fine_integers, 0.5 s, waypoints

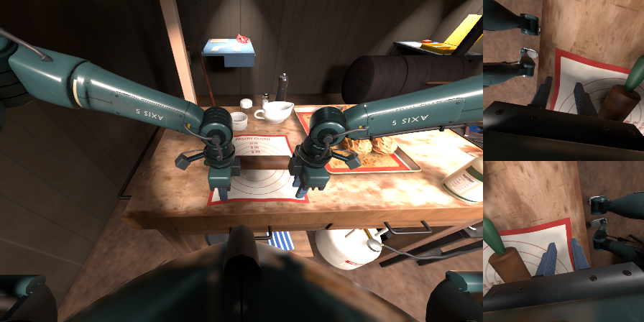R 374 -162 944, 0 1 -100, -100 -2 0, 26. L 372 49 945, 0 0 -100, 100 1 0, 40. Base. Camera 110 0 1330, 70 0 -72, 0 -100 0
37424,-16217,94419,-22341,21992,136,2631,37209,4894,94452,-22115,-22234,6,4045,0,0,0

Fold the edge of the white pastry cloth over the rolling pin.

37595,-16280,90941,-22316,21991,118,2631,37374,4878,90980,-22125,-22256,3,2595,-5,3,-1
